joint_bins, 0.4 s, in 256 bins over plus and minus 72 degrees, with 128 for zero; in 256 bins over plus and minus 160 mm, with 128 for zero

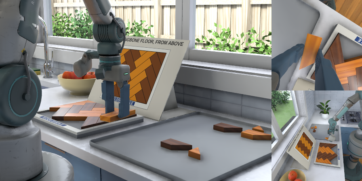R joints -34 18 123 0 39 10, 391 240 66, 0 -1 -100, -40 92 0, 39. Torso joints 196. Base. Camera -115 -853 379, 47 86 -20, 88 -48 -1

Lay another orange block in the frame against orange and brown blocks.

119 128 129 128 128 65 98 128 128 128 128
